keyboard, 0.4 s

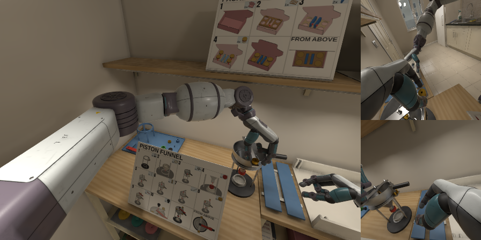R 491 521 329, -68 65 34, 46 0 89, 10, tips 21 37 153, 23 80 154, 8 54 93. L 304 426 399, -9 96 -25, -91 2 42, 17, tips 21 -32 153, 23 -84 155, 9 -54 92. Base. Camera 695, 0 52 85, 100 0 0

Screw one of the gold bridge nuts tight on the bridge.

L> a1 w2 q31 x1
